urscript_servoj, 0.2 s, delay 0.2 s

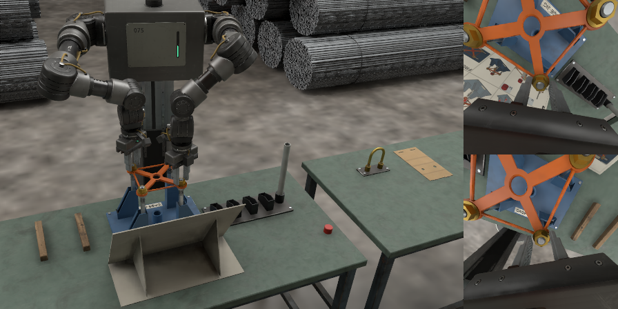R joints 88 15 -112 121 -72 -12 149, 385 -117 236, 0 0 -100, 72 -69 0, 34. L joints 100 -2 -130 93 -49 8 -141, 495 41 236, 0 0 -100, -56 83 0, 34. Torso joints 916. Base. Camera 1871 -169 1230, -81 23 -54, 23 97 7
servoj([1.5417, 0.2549, -1.9528, 2.1098, -1.2496, -0.2179, 2.5928]) # right
rq_move(175) # right
servoj([1.7480, -0.0419, -2.2748, 1.6204, -0.8517, 0.1419, -2.4690]) # left
rq_move(175) # left
set_torso([0.916])
set_base([0.000, 0.000, 0.0000])

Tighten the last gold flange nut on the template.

servoj([1.5730, 0.2443, -1.9942, 2.1146, -1.2046, -0.2093, 1.6678]) # right
servoj([1.6623, 0.0153, -2.1149, 1.5911, -1.0269, 0.0780, -1.6099]) # left
set_base([0.000, 0.000, -0.0003])
